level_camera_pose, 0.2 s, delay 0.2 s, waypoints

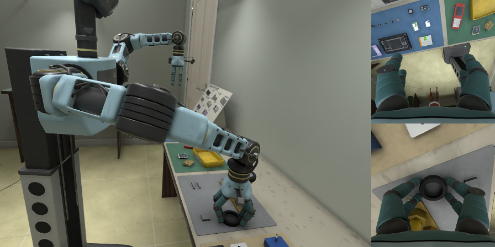R 171 451 521, 0 100 1, -99 0 12, 47, tips 19 -31 132, 19 32 131, -19 33 132, -19 -32 131. L -39 144 1167, 0 100 0, 2 0 -100, 112, tips 19 66 131, 19 -66 131, -19 -66 131, -19 66 131. Base. Camera 467, 2 31 95, 100 -7 0
R543613380500600501401500512047t500500500i500500500m500500500r500500500 L490536542500600500502500400112t500500500i500500500m500500500r500500500 B500500500

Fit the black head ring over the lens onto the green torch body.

R543613380500600501401500513027t500507500i500494500m500493500r500506500
